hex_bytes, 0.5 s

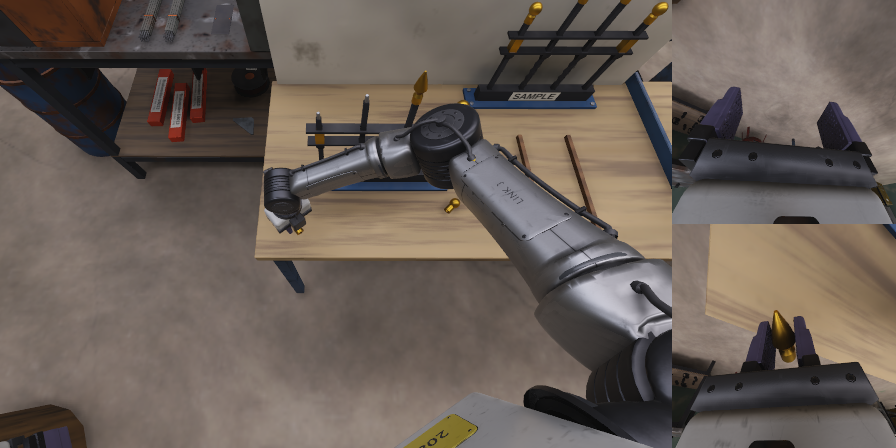R -111 744 298, 0 100 1, 78 0 63, 26. L -471 576 -162, 0 100 0, 87 0 50, 94. Base. Head -30 69. Camera 814, 0 93 37, 100 0 0

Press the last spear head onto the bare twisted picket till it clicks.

6B48C640372EBC18FCFF1800800800800800800000800800800800800
